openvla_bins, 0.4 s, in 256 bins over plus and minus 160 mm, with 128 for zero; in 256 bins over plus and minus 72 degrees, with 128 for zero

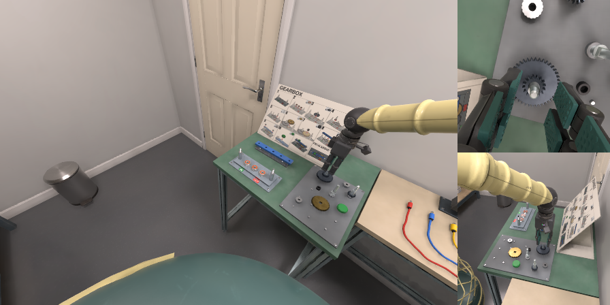R 441 58 742, 0 72 69, -71 49 -51, 36. Camera 641, 0 -73 -69

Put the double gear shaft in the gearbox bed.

128 143 142 128 128 128 82
